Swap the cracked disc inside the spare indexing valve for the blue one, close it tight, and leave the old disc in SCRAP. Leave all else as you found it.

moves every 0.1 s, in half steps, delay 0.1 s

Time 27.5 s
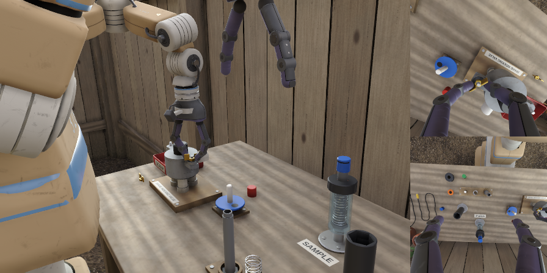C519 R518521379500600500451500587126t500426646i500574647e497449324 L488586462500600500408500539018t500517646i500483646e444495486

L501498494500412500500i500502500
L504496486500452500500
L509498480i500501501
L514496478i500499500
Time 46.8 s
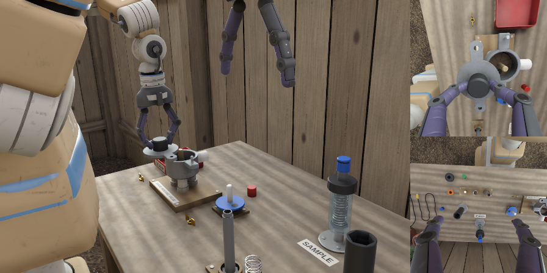C519 R518521379500600500451500587126t500426646i500574647e497449324 L466578464501600501587499549033t500525646i500475646e429483495

L450584450t500470486i500543477e542550490
L462592462t500469486i500544476
L474592475
L482586486
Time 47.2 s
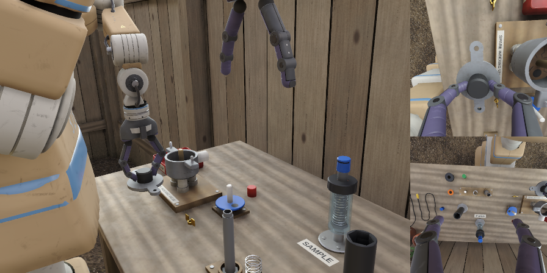C519 R518521379500600500451500587126t500426646i500574647e497450324 L456597454500600500587500549032t500524645i500475646e436494493

L490566493
L495544496
L496528498
L499516497
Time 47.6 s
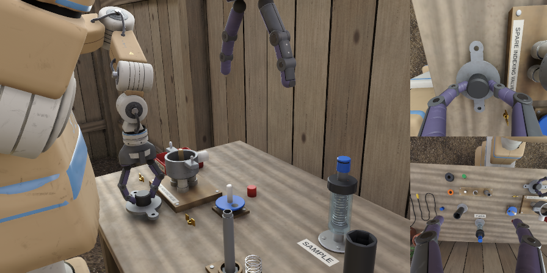C519 R518521379500600500451500587126t500426646i500574647e497449324 L455610453500600500587500549032t500524645i500475646e441507493

hold
hold
hold
L498498499t500484494i500525491
Lt500501500i500501500
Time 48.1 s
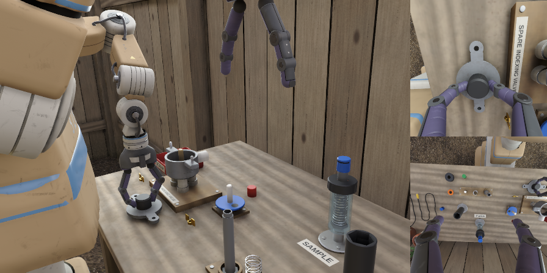C519 R518521379500600500451500587126t500426646i500574647e497449324 L455612453500600500587500549033t500524645i500474646e441509493

Lt500502500i500498500
L500494500t500503500i500496500
L498482499t500505500i500495500
L498468499t500505500i500496500
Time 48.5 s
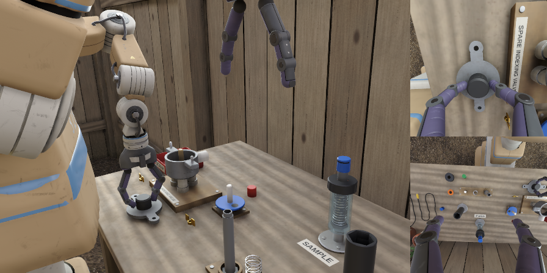C519 R518521379500600500451500587126t500426646i500574647e497450324 L455611453500600500587500549040t500527646i500471647e441509493

L501448498i500498500
L504432502e490440498
L512416512
L524410524
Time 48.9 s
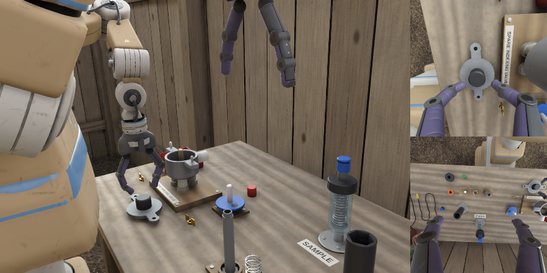C519 R518521379500600500451500587126t500426646i500574647e497449324 L455602453500600500587500549047t500532646i500468647e439500493

L538416538
L552426551
L562444558
L566456564
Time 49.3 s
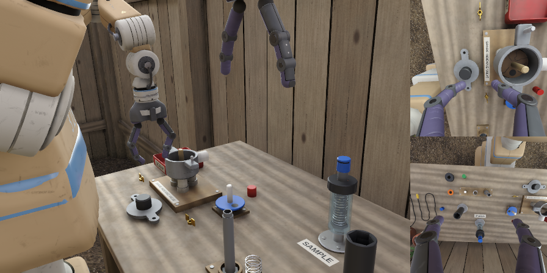C519 R518521379500600500451500587126t500426646i500574647e497449324 L465584463500600500587500549047t500532646i500468647e432488495

L559470559
L551480549
L538490537
L524494524e512496488
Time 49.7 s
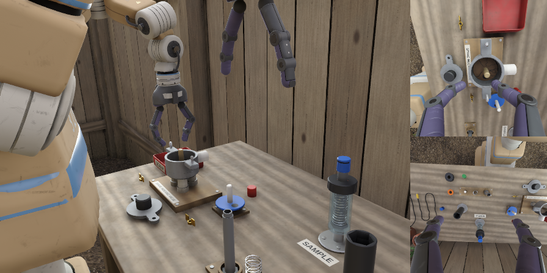C519 R518521379500600500451500587126t500426646i500574647e497449324 L476579473500600499587501549047t500532646i500468647e431486494

L512496512
hold
hold
hold
L498506499t500496500i500505500
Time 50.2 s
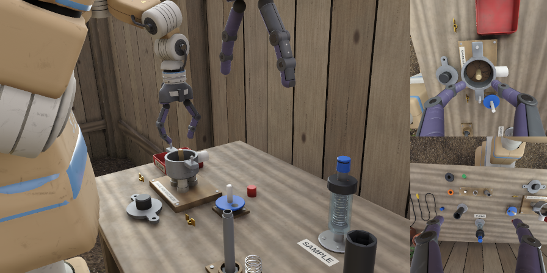C519 R518521379500600500451500587126t500426646i500574647e497449324 L479578477500600500587500549047t500532646i500468647e432485493

L498514499
L498520499t500496500i500505500
L497520497t500496500i500505500
L497522497t500496500i500505500
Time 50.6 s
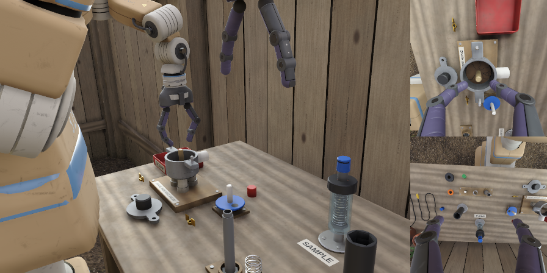C519 R518521379500600500451500587126t500426646i500574647e497449324 L479580477500600500587500549040t500528646i500472646e433487493

L496524498t500496500i500505500
L498520499t500496500i500505500
L498514499t500496500i500505500
L499510497t500496500i500505500
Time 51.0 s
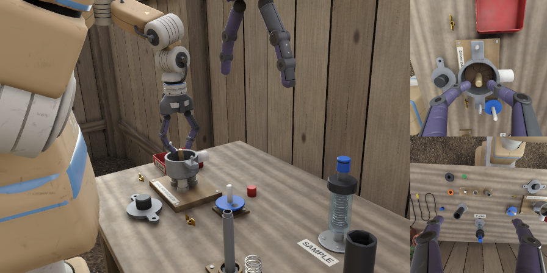C519 R518521379500600500451500587126t500426646i500574647e497449324 L479586477500600500587500549028t500523646i500479646e434490494

L499508497t500496500i500505500
L499504497t500496500i500505500
L498502499t500496500i500505500
Lt500496500i500505500
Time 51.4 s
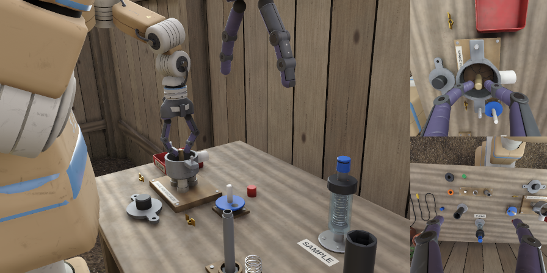C519 R518521379500600500451500587126t500426646i500574647e497449324 L479588477500600500587500549017t500518646i500484647e435491494

Lt500496500i500505500
Lt500496501i500500499
Lt500494497i500511495
Lt500486493i500523488
Lt500481489i500532482
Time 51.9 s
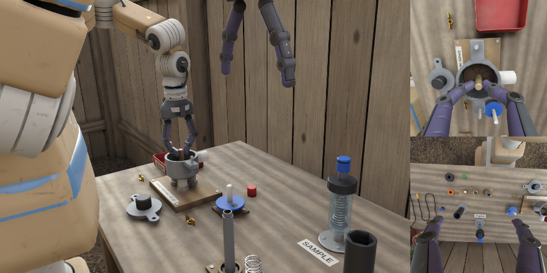C519 R518521379500600500451500587126t500426646i500574647e497449324 L479589477500600500587500549011t500514647i500486647e435491494

L497492497i500530483
L497482497i500529484
L499468497
L499450497t500482491
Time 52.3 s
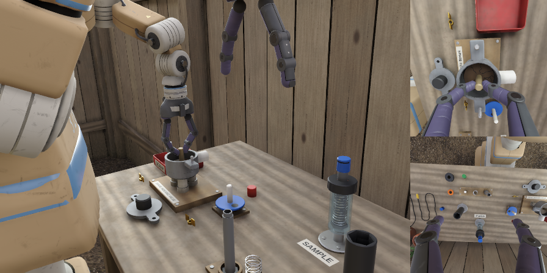C519 R518521379500600500451500587126t500426646i500574647e497449324 L479587477500600500587500549008t500513645i500489646e434491494

L497434501
L495432511502500501500
L492442527506500501500
L488454556511500500500
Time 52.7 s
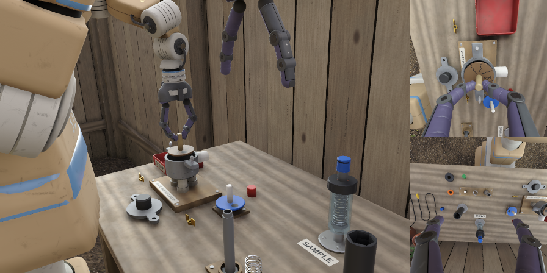C519 R518521379500600500451500587126t500426646i500574647e497449324 L479576478500600501587500549008t500513645i500489646e431484494

L483468582513500501500e479480504
L480490600514498502500e483492508
L480510605514500502500e489506510
L482534599514500502500e497526516
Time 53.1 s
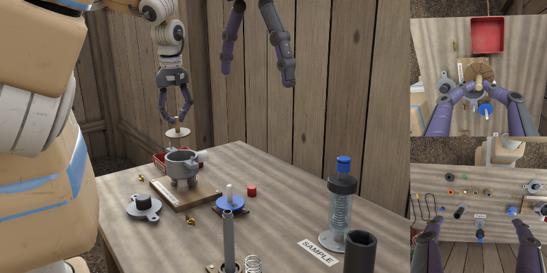C519 R518521379500600500451500587126t500426646i500574647e497449324 L476570494500600508587496549008t500513645i500489646e426480495

L482552590516500503500e501548522
L483574578517500501500e510562522
L487588560517500501500e513572519
L491594540517500501500e519574513
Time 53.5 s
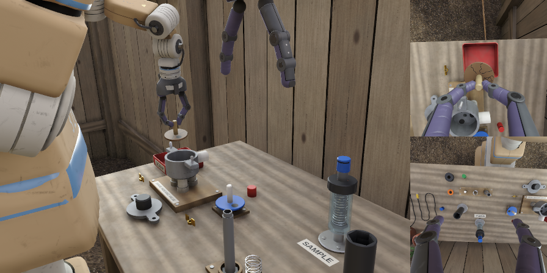C519 R518521379500600500451500587126t500426646i500574647e497449324 L473580513498598518587493549008t500513645i500489646e425488499

L495590522515500500500e521576507
L499576508511500500500e515572505
L497558501507500499500e513560501
L499538497e506540501
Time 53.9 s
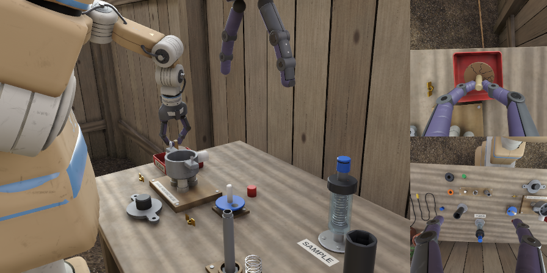C519 R518521379500600500451500587126t500426646i500574647e497449324 L471599520496596527587490548008t500513645i500489646e428503501

L500520496e504520500
L498508495
hold
hold
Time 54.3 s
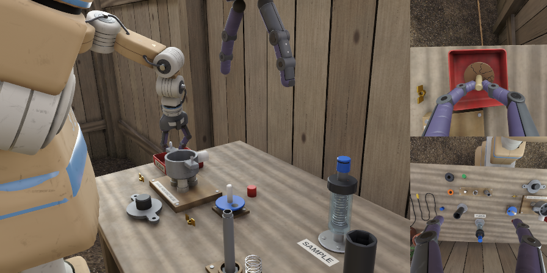C519 R518521379500600500451500587126t500426646i500574647e498449324 L471605520497596528587489548008t500513645i500489646e429508502

L499496497
Lt500486493i500523489
L499498497t500495498i500508497
Lt500501500i500499500
Lt500503500i500497500
L499492497t500504500i500495500
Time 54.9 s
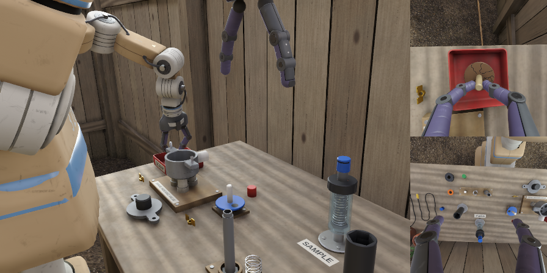C519 R518521379500600500451500587126t500426646i500574647e498449324 L471605520497596528587488548011t500515645i500487646e429508502

L499480497t500514500i500486500
L500464496t500511500
L504444486497500501500t500507500i500491500
L511430474496500500500t500502501
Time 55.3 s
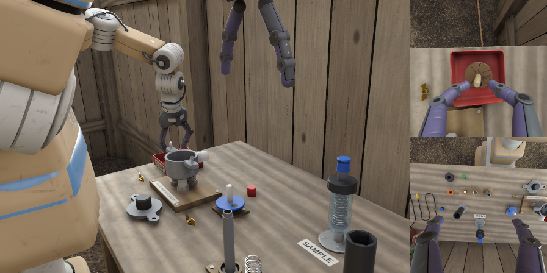C519 R518521379500600500451500587126t500426646i500574647e498449324 L472601520497596528587489548035t500527645i500475646e428506502

L524428450492500499500
L537434427489500500500e531452470
L547448409489500500500e548454456
L550462402491500500500e553462449
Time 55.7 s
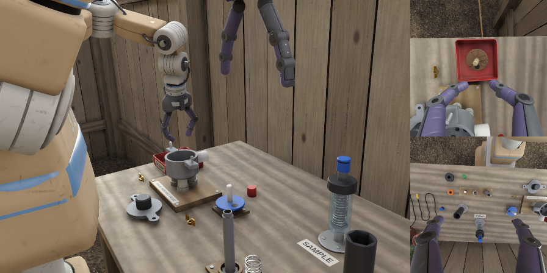C519 R518521379500600500451500587126t500426646i500574647e497449324 L478587509498597523587491548038t500528646i500473646e430498499

L551476394489500500500e556478446
L552484396489500500500
L552492396487500499500
L552498396487500499500
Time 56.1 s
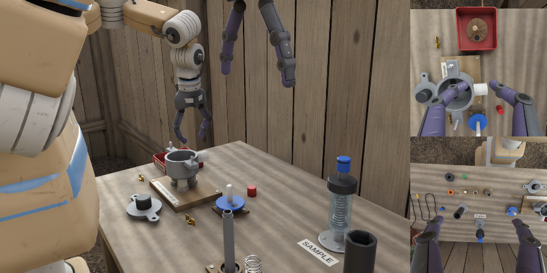C519 R518521379500600500451500587126t500426646i500574647e497449324 L489583488498599516587494549038t500528646i500473646e441492489

L552504396487500499500
L553510394490500498500
L550516397490500498500
L548522401490500498500
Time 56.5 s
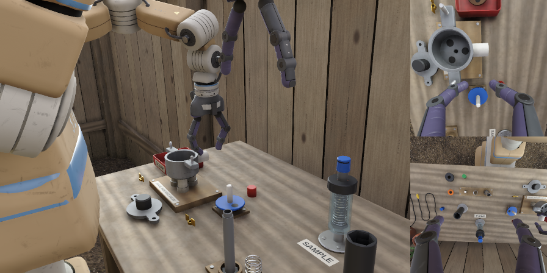C519 R518521379500600500451500587126t500426646i500574647e497449324 L500585466499600508587497549038t500528646i500473646e452495477

L544528410490500498500
L536532428490500498500
L522532455
L511528474496500498500
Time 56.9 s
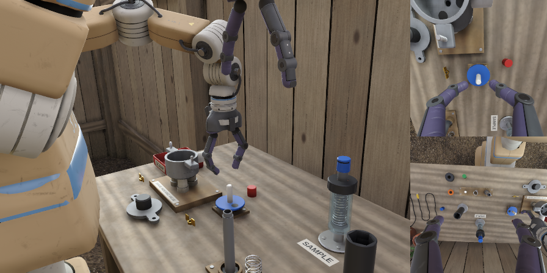C519 R518521378500600500451500587126t500426646i500574647e497449324 L510591449499600501587500549038t500528646i500473646e460502463

L502516490
hold
hold
hold
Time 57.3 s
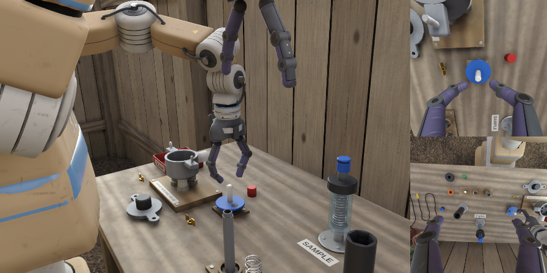C519 R518521378500600500451500587126t500426646i500574647e497449324 L511595447500600500587500549038t500528646i500473646e461505460

hold
L496498500
L495498502
hold
hold
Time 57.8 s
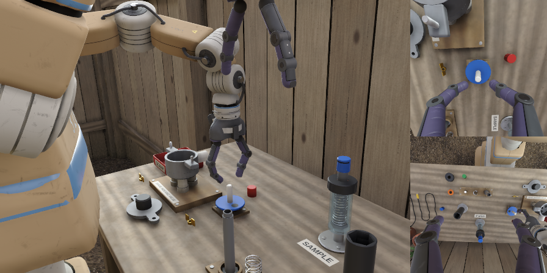C519 R518521378500600500451500587126t500426646i500574647e497449324 L511595448500600500587500549038t500528646i500473646e461505460

hold
L494506499t500495500i500504501
L494516499
L496524500t500494500i500505500
L496526500t500495500i500506500
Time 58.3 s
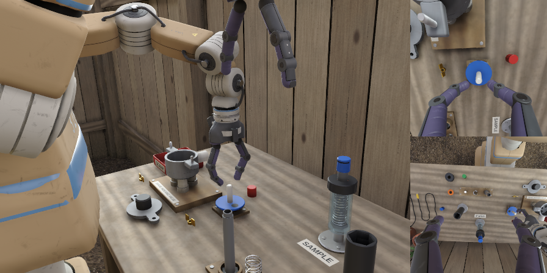C519 R518521378500600500451500587126t500426646i500574647e497449324 L510597448500600500587500549031t500523646i500476647e461506460

L496522500t500495500i500506500
L497516501499500497500t500495500i500506500
L496510500t500495500i500506500
L496504500t500495500i500506500
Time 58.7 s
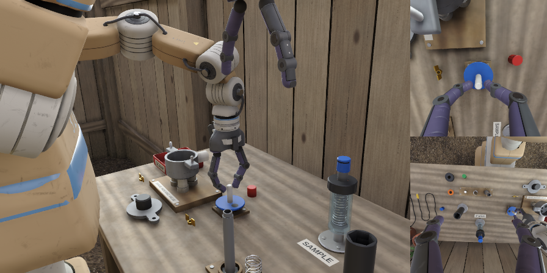C519 R518521378500600500451500587126t500426646i500574647e497449324 L510602448500600500587500549018t500517646i500483647e462510460

L496500498500500500500t500495500i500506500
Lt500495500i500506500
Lt500496498i500507497
Lt500488494i500519491
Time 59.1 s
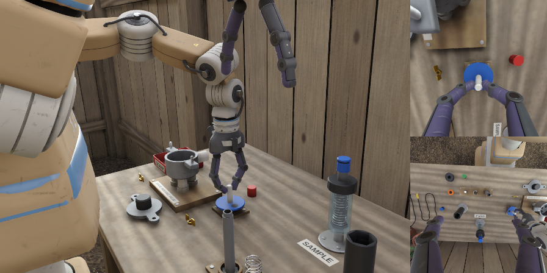C519 R518521378500600500451500587126t500426646i500574647e497449324 L510602447500600500587500549010t500513647i500487648e461510460

Lt500480489i500529483
L497496501t500479489i500530483
L497492501t500479489
L497482501i500530483
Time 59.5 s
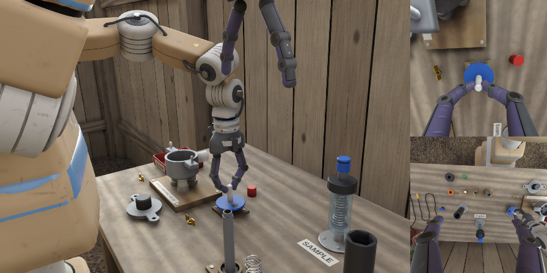C519 R518521378500600500451500587126t500426646i500574647e497449324 L510602447500600500587500549007t500512645i500488646e462510460

L496470500
L493448501
L489430504
L483414514
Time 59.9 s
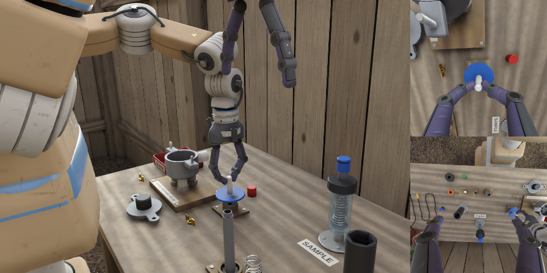C519 R518521378500600500451500587126t500426646i500574647e497449324 L510595448501600500587499549007t500512645i500488646e461506462

L472404523e474424530
L456408540e461420544
L442422553e449428556
L428448564e443446565
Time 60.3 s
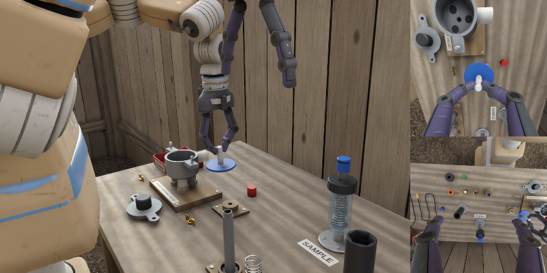C519 R518521378500600500451500587126t500426646i500574647e497449324 L504577454501600500587499549007t500512645i500488646e455492469

L422466573e435462572
L419488574e435484572
L423504571
L434514561
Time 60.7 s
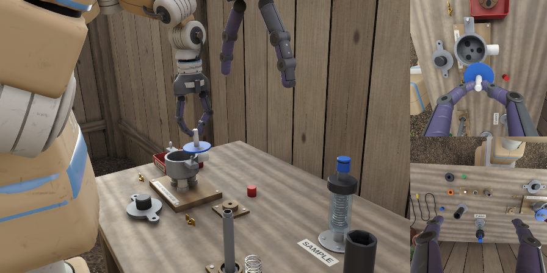C519 R518521379500600500451500587126t500426646i500574647e497449324 L489571468501600500587499549007t500512645i500488646e441483484

L449518545
L466516529
L480514515
L491506505
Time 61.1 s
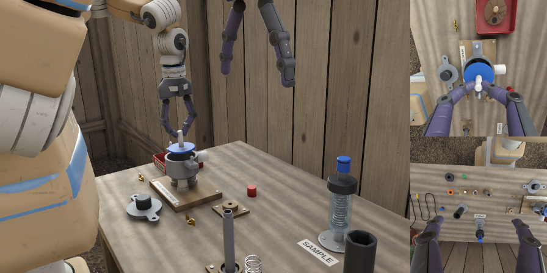C519 R518521379500600500451500587126t500426646i500574647e497449324 L479575477501600500587499549007t500512645i500488646e431485494

hold
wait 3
L499498497
L502498496
hold
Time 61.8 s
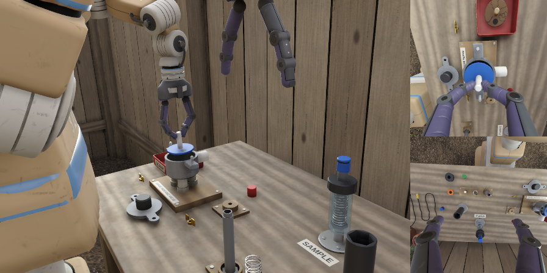C519 R518521379500600500451500587126t500426646i500574647e497449324 L479576478500600500587500549007t500512645i500488646e431486494

hold
hold
L496506498
L496516498497500501500
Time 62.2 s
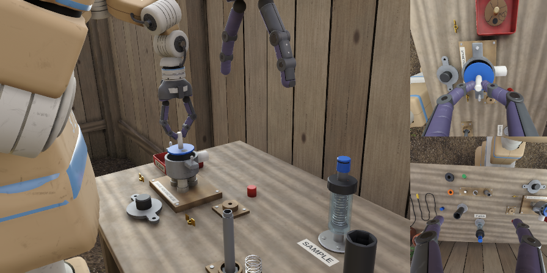C519 R518521379500600500451500587126t500426646i500574647e497449324 L479576477500600500587500549007t500512645i500488646e431486494

L498526499
L498530499497500501500
L499532497
L499530497
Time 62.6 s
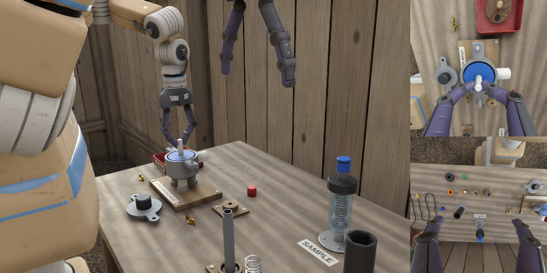C519 R518521379500600500451500587126t500426646i500574647e497449324 L479582477499600498587502549007t500512645i500488646e432489495

L498526499
L496520498
L496512498
L499508497
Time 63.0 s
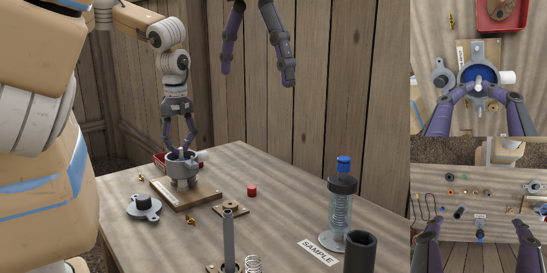C519 R518521379500600500451500587126t500426646i500574647e497449324 L479588478499600498587501549007t500512645i500488646e434493495

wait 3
L496500498t500485493i500524488
Lt500495498i500509497
Lt500501500i500499500
L498496499t500503500i500497500
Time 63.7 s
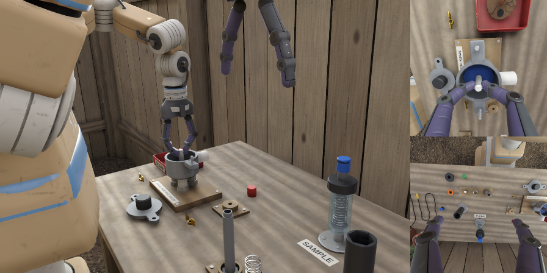C519 R518521379500600500451500587126t500426646i500574647e497449324 L479589477500600498587501549007t500512645i500488646e434494495

L498484499t500504500i500495500
L497468497t500517500i500483500
L491458490t500525500i500474500
L482456481t500520500i500479500e491472496
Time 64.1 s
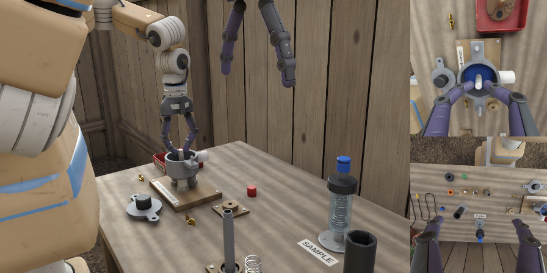C519 R518521379500600500451500587126t500426646i500574647e497449324 L479586477500600498587501549022t500520646i500481647e433492495

L465470465e487474499
L448488449502500501500
L435514434i500499500
L431534428
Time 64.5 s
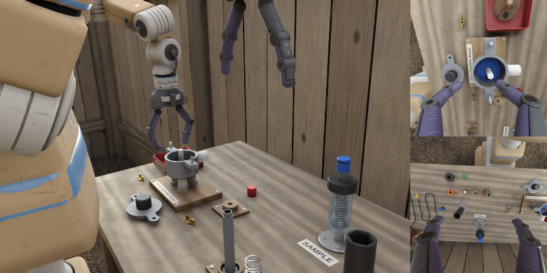C519 R518521379500600500451500587126t500426646i500574647e497449324 L473580471500600499587501549062t500540646i500461647e430487496

L432552431500500500500
L437566435
L452572450500500500500
L467568466
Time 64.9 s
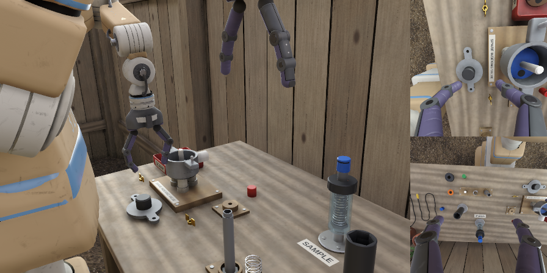C519 R518521379500600500451500587126t500426646i500574647e497449324 L459591457500600500587500549063t500540646i500461647e434494495

L482554481
L491538492e514526493
L495518498e507510494
L496504498501500498500e499508502
